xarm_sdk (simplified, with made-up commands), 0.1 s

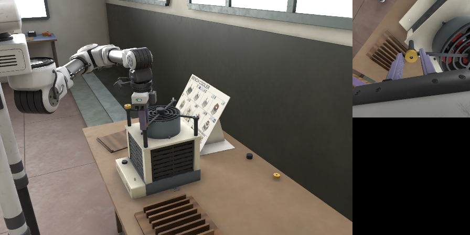R 553 -66 289, 0 0 -100, 50 86 0, 35. Base. Camera 248 -990 725, 38 83 -40, 90 -43 -2
arm.set_servo_cartesian([552.6, -66.5, 288.8, 180.0, 0.2, 149.7])
arm.set_gripper_position(269)
base.move(0.0, 0.0, 0.0)

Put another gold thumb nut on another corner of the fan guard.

arm.set_servo_cartesian([552.6, -66.5, 298.8, 180.0, 0.2, 150.2])
base.move(0.2, 0.2, 0.0)
